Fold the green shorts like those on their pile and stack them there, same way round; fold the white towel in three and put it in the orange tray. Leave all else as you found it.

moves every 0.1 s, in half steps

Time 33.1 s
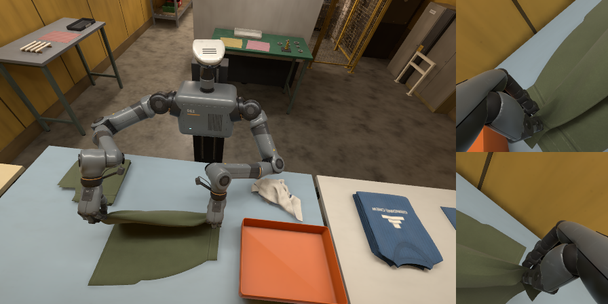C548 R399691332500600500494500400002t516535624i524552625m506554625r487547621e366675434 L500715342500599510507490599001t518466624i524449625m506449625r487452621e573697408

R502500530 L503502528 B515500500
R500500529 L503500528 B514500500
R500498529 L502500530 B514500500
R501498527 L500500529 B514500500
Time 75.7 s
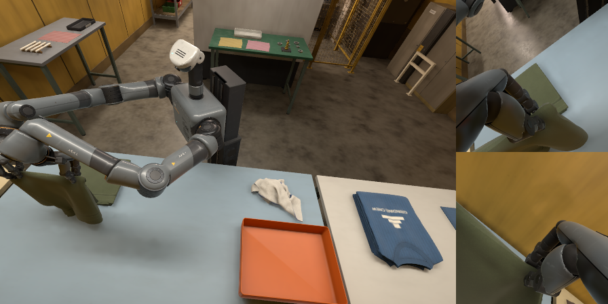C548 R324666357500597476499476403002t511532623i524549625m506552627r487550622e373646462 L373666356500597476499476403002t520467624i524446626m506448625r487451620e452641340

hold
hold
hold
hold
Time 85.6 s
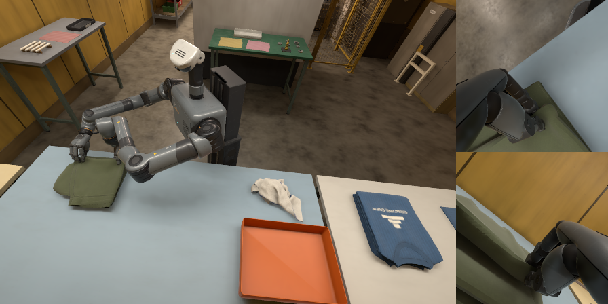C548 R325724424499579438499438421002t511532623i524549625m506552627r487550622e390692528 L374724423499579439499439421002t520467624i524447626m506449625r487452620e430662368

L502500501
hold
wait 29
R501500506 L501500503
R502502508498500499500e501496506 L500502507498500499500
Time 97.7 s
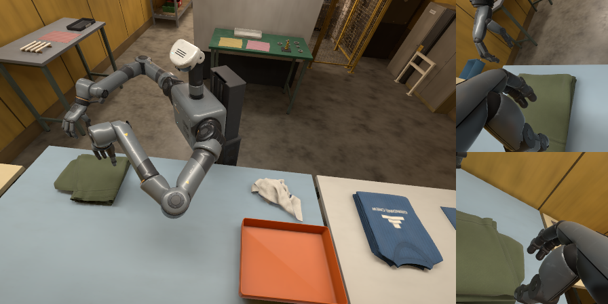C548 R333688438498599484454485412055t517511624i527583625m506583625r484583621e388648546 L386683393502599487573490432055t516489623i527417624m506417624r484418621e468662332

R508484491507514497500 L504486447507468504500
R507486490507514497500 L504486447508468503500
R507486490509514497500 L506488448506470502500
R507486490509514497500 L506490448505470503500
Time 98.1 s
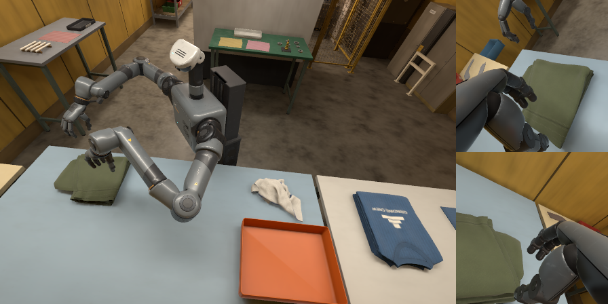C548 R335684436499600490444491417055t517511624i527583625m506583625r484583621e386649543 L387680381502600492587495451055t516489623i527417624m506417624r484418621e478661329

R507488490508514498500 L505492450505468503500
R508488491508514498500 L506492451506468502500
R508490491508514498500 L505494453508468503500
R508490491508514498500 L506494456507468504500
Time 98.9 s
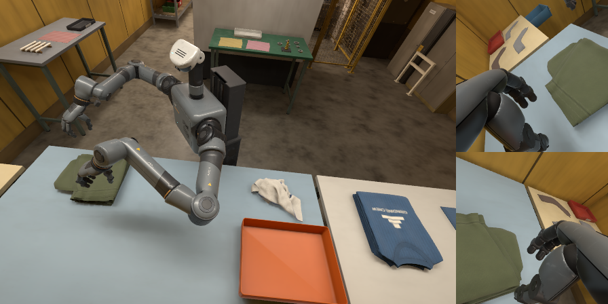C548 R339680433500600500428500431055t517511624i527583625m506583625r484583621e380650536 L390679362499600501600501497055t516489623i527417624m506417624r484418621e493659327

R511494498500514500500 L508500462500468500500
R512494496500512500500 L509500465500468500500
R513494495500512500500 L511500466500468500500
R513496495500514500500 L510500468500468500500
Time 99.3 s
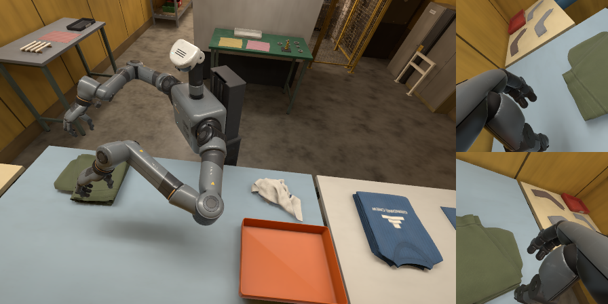C548 R341679432500600500421500439055t517511624i527583625m506583625r484583621e379650535 L392679354499600501598501522055t516489623i527417624m506417624r484418621e496658327

R513496495500514500500 L510500471500468500500e507488500
R513498495500512500500 L510500471498468499500e508486498
R512498496500512500500 L511498473498470499500
R511498498500510500500 L509500480500474500500
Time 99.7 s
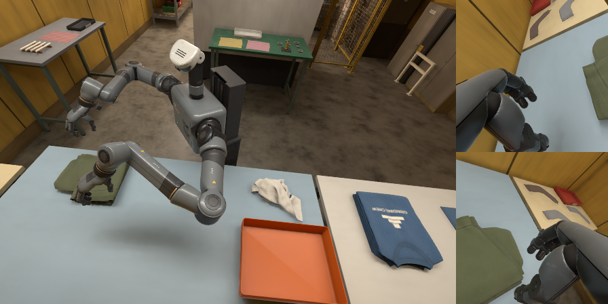C548 R344679431500600500415500447055t517511624i527583625m506583625r484583621e378651533 L394678348500600500590500544055t516489623i527417624m506417624r484418621e498656326

R509498497500506500500 L506500484500482500500
R507500497500504500500 L505500489500488500500
R503500499
L501500498500498500500
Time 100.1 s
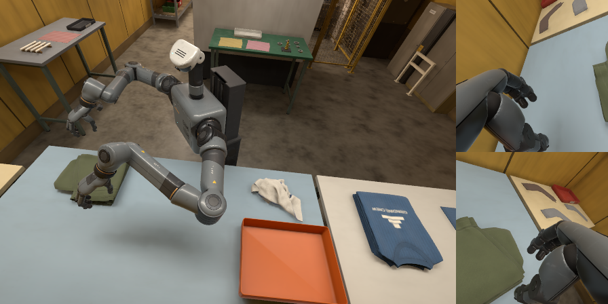C548 R345679430500600500414500449055t517511624i527583625m506583625r484583621e377651532 L395678346499600500586500551055t516489623i527417624m506417624r484418621e498656326

hold
hold
B498500500
B494500500
B487500500
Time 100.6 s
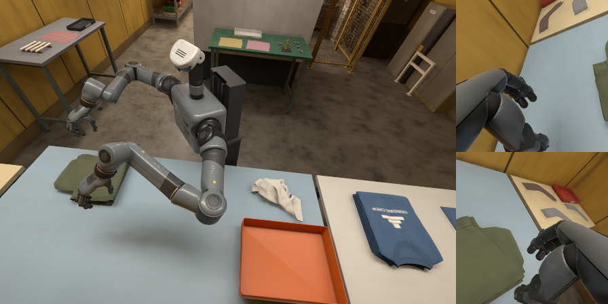C548 R346679431500600500414500449055t517511624i527583625m506583625r484583621e378651532 L395679347500600501586500551055t516489623i527417624m506417624r484418621e499656327

B479500500
B472500500
B466500500
B460500500
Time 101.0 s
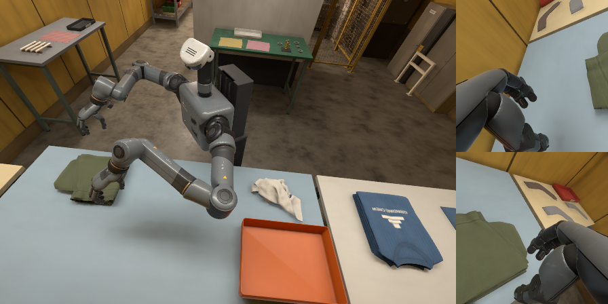C548 R356679437500600500414500449055t517511624i527583625m506583625r484583621e388651538 L405679353500600500586500551055t516489623i527417624m506417624r484418621e509656333

B454500500
B449500500
B444500500
B439500500
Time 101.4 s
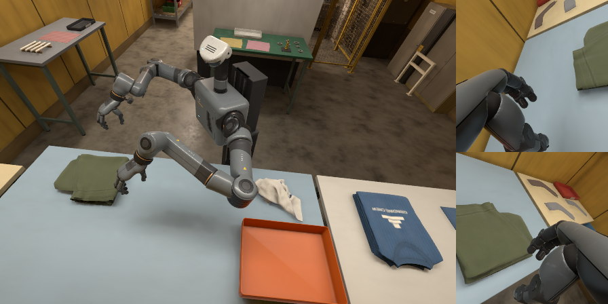C548 R374679448500600500414500449055t517511624i527583625m506583625r484583621e407651549 L424679364500600500586500551055t516489623i527417624m506417624r484418621e528656344

B435500500
B432500500
B431500500
B429500500
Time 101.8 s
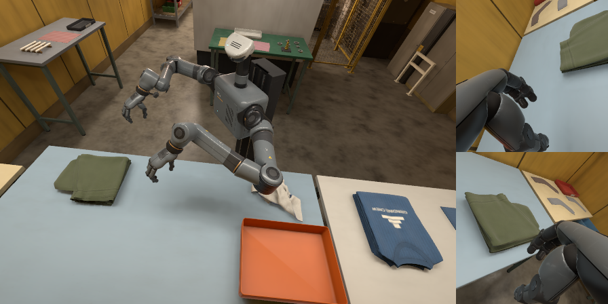C548 R400679463500600500414500449055t517511624i527583625m506583625r484583621e432651564 L450679379499600500586500551055t516489623i527417624m506417624r484418621e553656359

B429500500
B428500500
B428500501
B429500501
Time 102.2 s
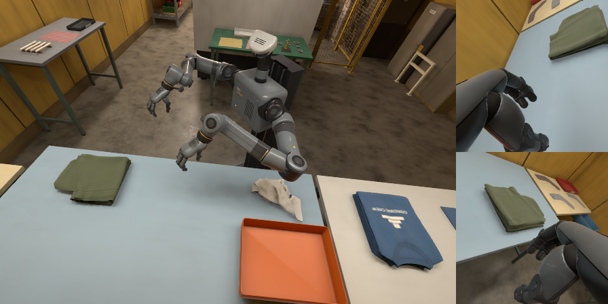C548 R427679479500600500414500449055t517511624i527583625m506583625r484583621e459651580 L477679395500600500586500551055t516489623i527417624m506417624r484418621e580656375

B432500500
B434500500
B438500500
B442500500
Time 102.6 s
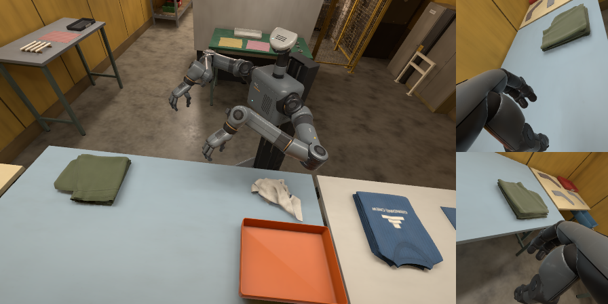C548 R452679494500600500414500448055t517511624i527583625m506583625r484583621e484651595 L502678410499600500586500551055t516489623i527417624m506417624r484418621e605656390

B446500500
B451500500
B457500500
B463500500
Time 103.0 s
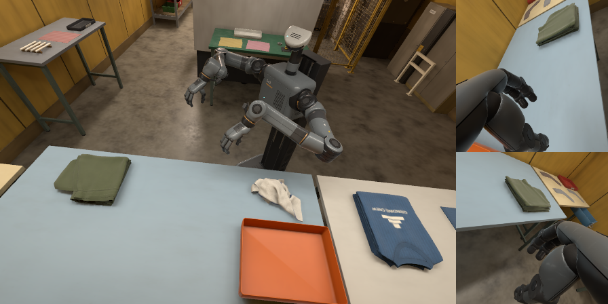C548 R471678505500600500414500448055t517511624i527583625m506583625r484583621e503651606 L521678421499600500586501551055t516489623i527417624m506417624r484418621e624656401

B469500500
B476500500
B483500500
B490500500
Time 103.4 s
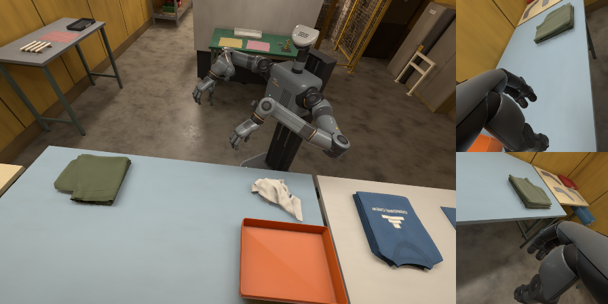C548 R480678511500600500414500448055t517511624i527583625m506583625r484583621e512651612 L530678426499600500586501551055t516489623i527417624m506417624r484418621e633656406

B496500501
B500500507
B500500518
L500500500 B500500530
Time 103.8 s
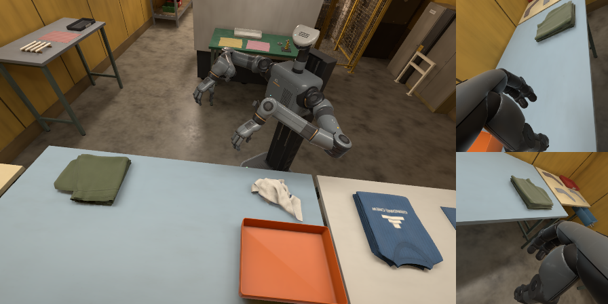C548 R481679508500600500415500447055t517511624i527583625m506583625r484583621e511651610 L532679425500600500585500553055t516489623i527417624m506417624r484418621e637656407

R504498498 L506498499 B500500541
B500500550
R501500496 B500500558
B500500565
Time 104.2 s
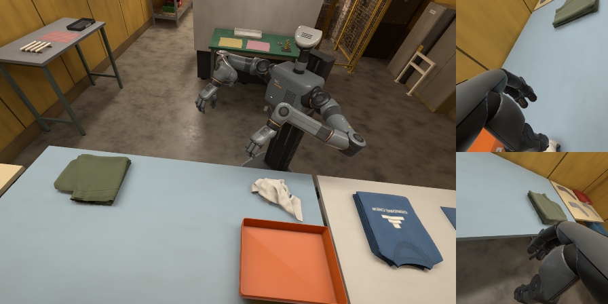C548 R487679488500600500424500435055t517511624i527583625m506583625r484583621e502651593 L550678413499600500577500564055t516489623i527417624m506417624r484418621e656656411

L501500498 B500500571
L503500499500498500500 B500500575
B500500578
B500500580
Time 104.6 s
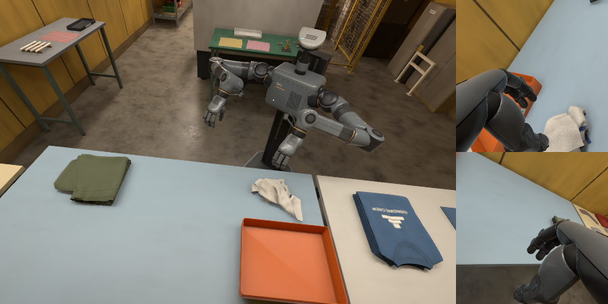C548 R501679459500600500440500420055t517511624i527583625m506583625r484583621e493652565 L580679401499600500560500580055t516489623i527417624m506417624r484418621e683656422

B500500580
B500500578
B500500575
B500500569
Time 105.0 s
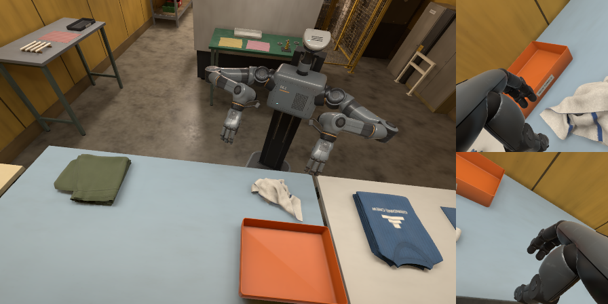C548 R523679433500600500460500408055t517511624i527583625m506583625r484583621e490652534 L613679395499600500539500592055t516489623i527417624m506417624r484418621e708656439

B500500563
B500500555
B500500546
R499500502 B500500536
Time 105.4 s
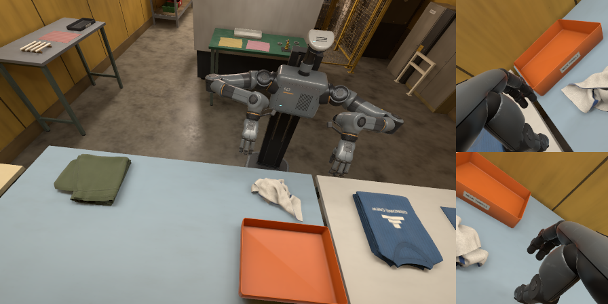C548 R542679418500600500477500403055t517511624i527583625m506583625r484583621e492652512 L637679395499600500523500597055t516489623i527417624m506417624r484418621e724656455

L497500501 B500500527
B500500516
R496500502 L496498499500502500500
hold
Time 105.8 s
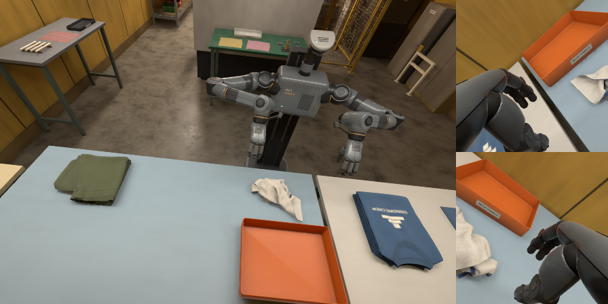C548 R549679414500600500482500402055t517511624i527583625m506583625r484583621e494651505 L645679396499600500518500598055t516489623i527417624m506417624r484418621e728656461

hold
hold
hold
R505506503496500502500t500502500i500499500m500498500r500499500
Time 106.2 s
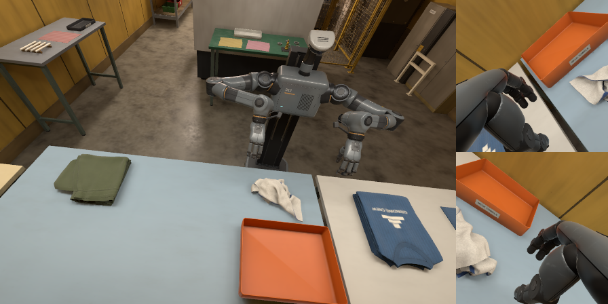C548 R549679414500600500482500402055t517511624i527583625m506583625r484583621e494651506 L644678396499600500519500598055t516489623i527417624m506417624r484418621e728656461

R512516508492500502500m500499500r500495500
R519526511486502503500t500512499i500494500m500497499
R524532514481502504500t500502500i500498500m500497500r500498500
R532540517475500505500t500506499i500496499m500497499r500499500
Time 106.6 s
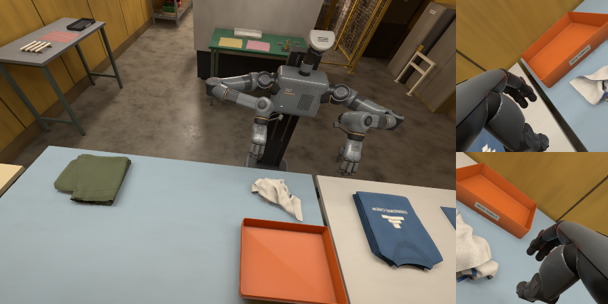C548 R552684416498599490481490402045t517518624i526579625m506580624r485579621e493654508 L644678396499600500519500598055t516489623i527417624m506417624r484418621e728656461

R537548517474500507500t500498500i500499500m500498500
R539550517474500507500e514594504
R536550515472502505500e529636510
R533550512473504504500e530612516
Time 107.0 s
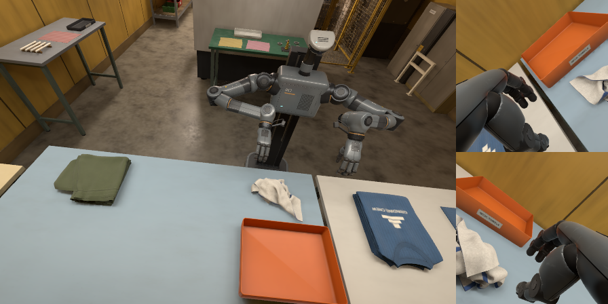C548 R560694419494595470482469407045t517517624i526578625m506578624r485578621e496673511 L644678396499600500519500598055t516489623i527417624m506417624r484418621e728656461

R531550511472504505500
R535552509471502507500
R534552506472500505500
R534552503474500507500
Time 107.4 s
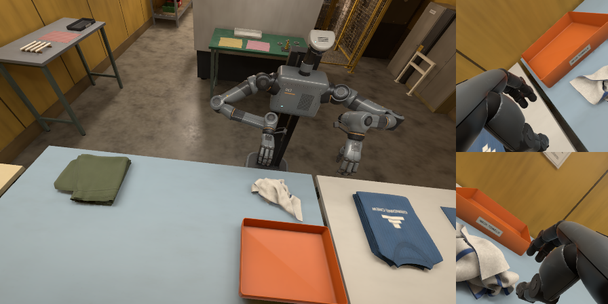C548 R567704420489586451482450416045t517516624i526578625m506578624r485578621e501686514 L645678396499600500519500598055t516489623i527417624m506417624r484418621e728656461

R533552501474502507500
R533552501472502505500
R532552502472500505500e526536501
R529548500477500506500e525530495
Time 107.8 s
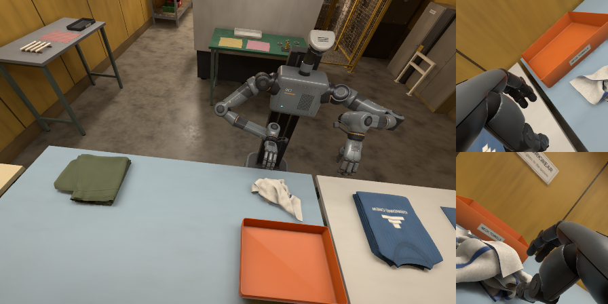C548 R574715420485574435483433428045t517516624i526578625m506578624r485578621e508696515 L644678396499600500519500598055t516489623i527417624m506417624r484418621e728656461

R524542500479500505500e525526495
R519532501483500503500
R513522502489500502500
R507510500494500501500
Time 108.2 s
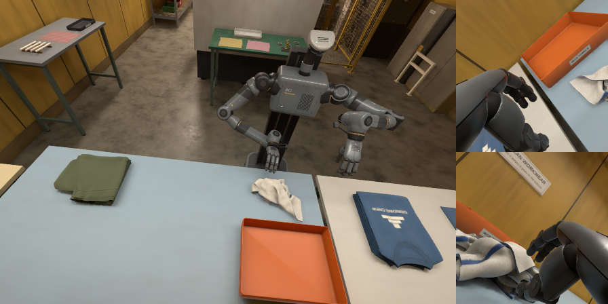C548 R579722420482565426485424437045t517516624i526578625m506578624r485578621e512701514 L644678396499600500519500598055t516489623i527417624m506417624r484418621e728656461

hold
hold
R497500498497500501500
R495502497494500501500
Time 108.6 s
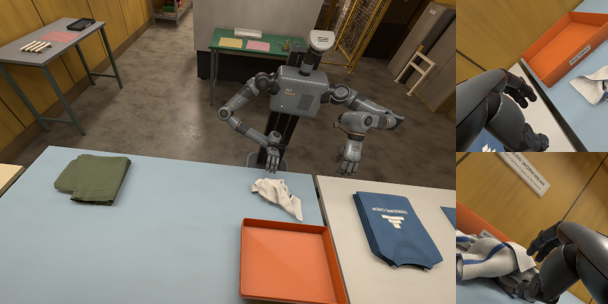C548 R579722420482563425485423438045t517516624i526578625m506578624r485578621e513701514 L644678396499600500519500598055t516489623i527417624m506417624r484418621e728656461

R493506493489498502500
R492508490486496503500
R492506487483496503500
R491506482481496504500
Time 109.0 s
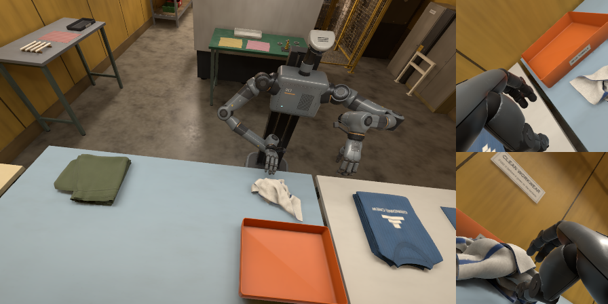C548 R577723418483555418488417446045t517516624i526578625m506578624r485578621e512701513 L644678396499600500519500598055t516489623i527417624m506417624r484418621e728656461

R492504480483498503500
R494502477489498502500
R493500474
R493500471
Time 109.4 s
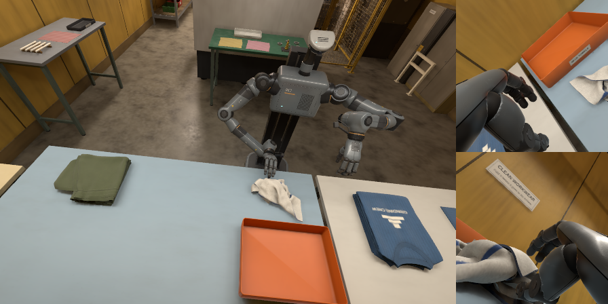C548 R575724412483547414490412454045t517516624i526578625m506578624r485578621e513701511 L644678396499600500519500598055t516489623i527417624m506417624r484418621e728656461

R495498472
R497498476
R498498482e503496485
R499498487e502496487
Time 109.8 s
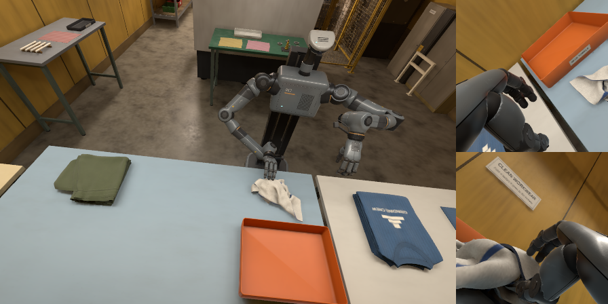C548 R575724407483547414490412454045t517516624i526578625m506578624r485578621e514700508 L644678396499600500519500598055t516489623i527417624m506417624r484418621e728656461

hold
hold
R500500500
hold
Rt500502500i500497500m500497500r500497500
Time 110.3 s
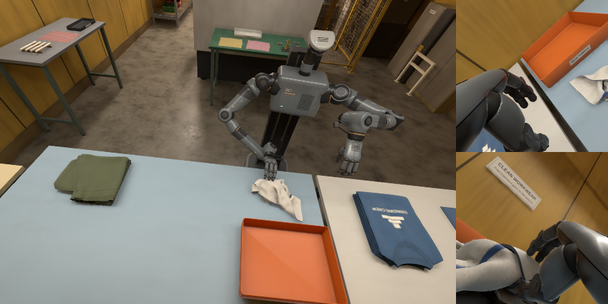C548 R575723406483547414490412454045t517516624i526578625m506578624r485578621e514700507 L644678396499600500519500598055t516489623i527417624m506417624r484418621e728656461

Rt500505500i500495500m500495500r500495500
R500498500i500495500r500495500
R499496502t500504500i500495500m500495500r500495500
R499494502t500504500i500496500m500496500r500496500
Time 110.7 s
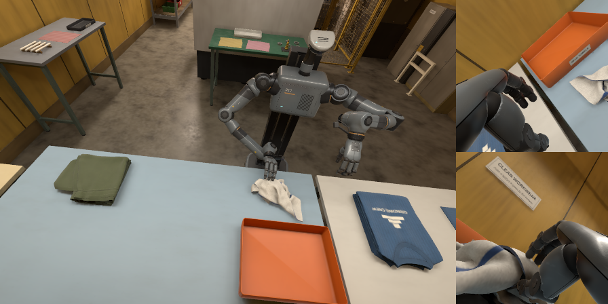C548 R574723406483547414490412454034t517521624i526571625m506572624r485572621e514700507 L644678396499600500519500598055t516489623i527417624m506417624r484418621e728656461

R502494501499500502500t500506499i500496499m500498500r501494500
R502492501t501522494i499488497m500494498r500494500
R502494501t503532489i499482495m500491497
R500494500t502521493i499488497r500497500
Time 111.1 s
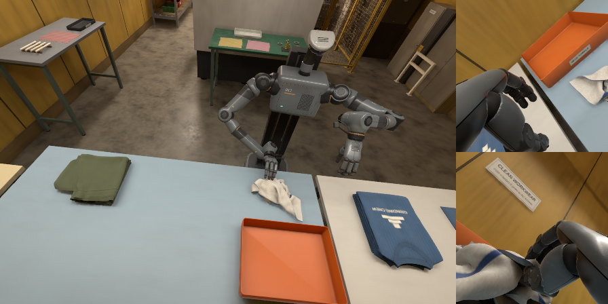C548 R575722406483547413491412454002t518543618i525559622m506564622r486565621e513700507 L644678396499600500519500598055t516489623i527417624m506417624r484418621e728656461

Rt500504500i500496500m500496500r500496500
R500496500t500497502i500498500m500499501r500495500
Rt500495502i500498500r500495500
Rt500494502i500499500m500499501r500496500
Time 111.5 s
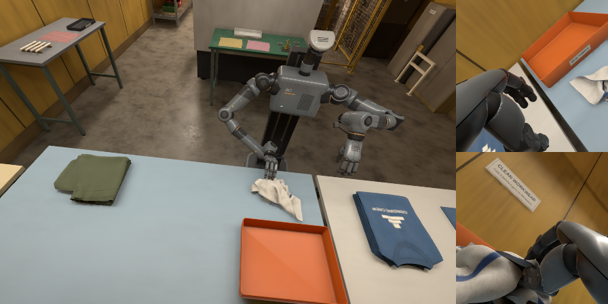C548 R575721406483547413491412454004t518540620i525559623m506562623r486560621e513700507 L644678396499600500519500598055t516489623i527417624m506417624r484418621e728656461

Rt500494502i500501501m500500501
Rt499495502
Rt499496502r500499500
Rr500499500
Rm500499500r500499500
Rt500501500r500499500
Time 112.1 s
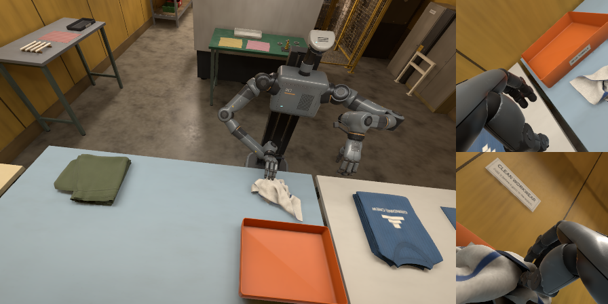C548 R575721406483547413491412454011t517533623i525560624m506562624r487557621e513700507 L644678396499600500519500598055t516489623i527417624m506417624r484418621e728656461

Rt500503499i500498500r500499500
Rt502514495i499492498m500496499
R501498503t503526489i499485495m500492497r500499500
R501496503t504531484i499482492m500490496
R499496502m500491496r500499500
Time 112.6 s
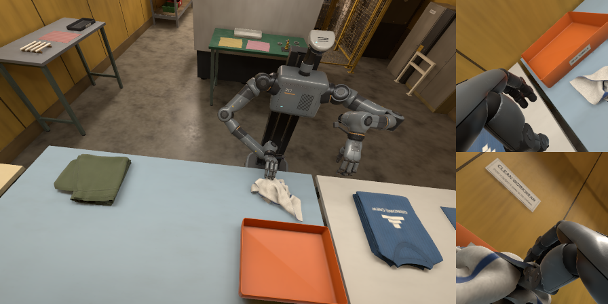C548 R575721407483547413491412454000t517542620i524557623m506557623r487556621e513699507 L644678396499600500519500598055t516489623i527417624m506417624r484418621e728656461

R499496502i498482492m500492497r500498500
Rt504527485i498481491
R502498501m500491496r500498500
Rt504528485i498480491
Rm500490496r500499500
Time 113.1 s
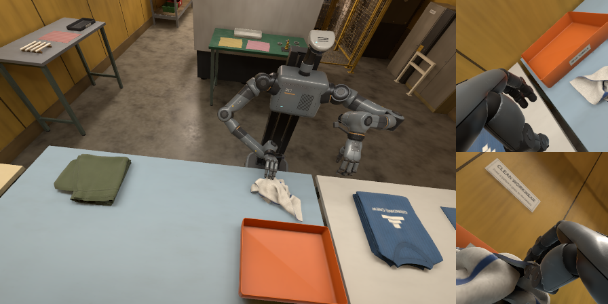C548 R575720407483547413491412454000t517543621i524557624m506557623r487553621e513699508 L644678396499600500519500598055t516489623i527417624m506417624r484418621e728656461

Rr500499500
Ri498479491r500499500
Rr500499500
Rt505529484m500490495r500499500
R500492500i498479490m500489495
R499484497501500498500r500499500
R498476496504498498500
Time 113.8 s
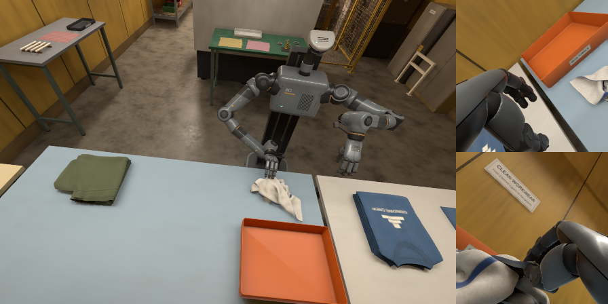C548 R575718406483547414491412454000t517543621i524557624m506557624r487552621e513699508 L644678396499600500519500598055t516489623i527417624m506417624r484418621e728656461

R499468494506496499500i498478490
R500460493506496499500
R501454491506496499500e486478493
R499452490507496500500t505530483e484476492
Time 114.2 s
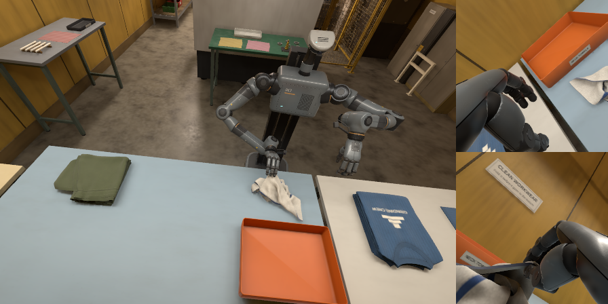C548 R575710405486551415491414450000t517543621i524556624m506556624r487551621e510696507 L644678396499600500519500598055t516489623i527417624m506417624r484418621e728656461

R498450489508496498500e484476492
R498452489508496498500
R497452486510496499500
R500452486510496499500
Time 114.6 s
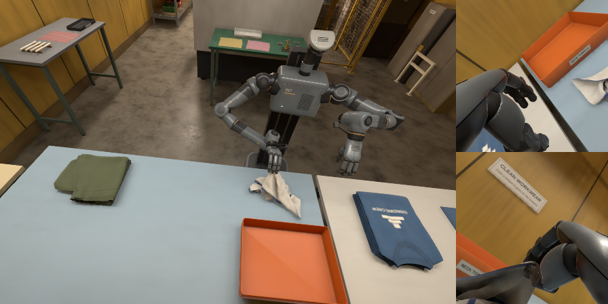C548 R575700402489557419492418443000t517543621i524556624m506556624r487551621e507691505 L644678396499600500519500598055t516489623i527417624m506417624r484418621e728656461

R499452487510496499500m500489495
R498452484511496498500e488472482
R497454483511496498500r500499500
R498452482510496499500
